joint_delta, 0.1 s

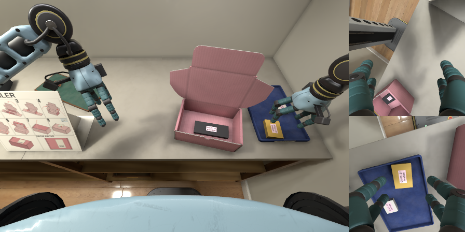R joints 84 92 -85 119 90 -89 -49, 375 -396 114, 0 1 -100, 24 97 1, 70, tips 19 -43 131, 19 43 131, -19 43 131, -19 -43 131. L joints 75 60 -63 113 -71 108 87, 371 211 184, -30 -18 -94, 81 47 -34, 112, tips 19 66 131, 19 -66 131, -19 -66 131, -19 66 131. Torso joints 701. Base. Head 0 58. Camera 122 -1 536, 53 0 -85, 0 -100 0

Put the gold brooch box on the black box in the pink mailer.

R463491476461470553427501t500500500i500500500m500501500r500500500 L500501500501500500500500t500500500i500500500m500500500r500500500 B500500500
